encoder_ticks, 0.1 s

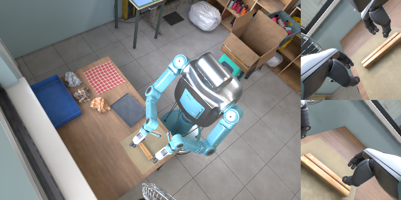R joints 53 3 -47 84 6 -87 47, 590 -23 72, 0 1 -100, 100 -2 0, 36, tips 15 21 124, 21 72 125, 4 72 125. L joints 36 13 -28 110 6 -95 30, 535 139 83, -1 1 -100, -100 1 1, 39, tips 15 -20 124, 21 -73 125, 4 -75 125. Torso joints 256. Base. Camera 948 261 1505, -39 -31 -87, -78 61 13
2653,2078,1518,3001,2119,1063,2582,36,15,21,124,21,72,125,4,72,125,2456,2191,1728,3301,2114,967,2389,39,15,-20,124,21,-73,125,4,-75,125,256,0,0,2048

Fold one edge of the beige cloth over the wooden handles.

2664,2101,1536,2982,2143,1089,2555,36,15,21,124,21,72,126,4,72,125,2519,2192,1705,3195,2147,1032,2399,28,16,-31,122,21,-65,124,4,-70,124,256,0,0,2048
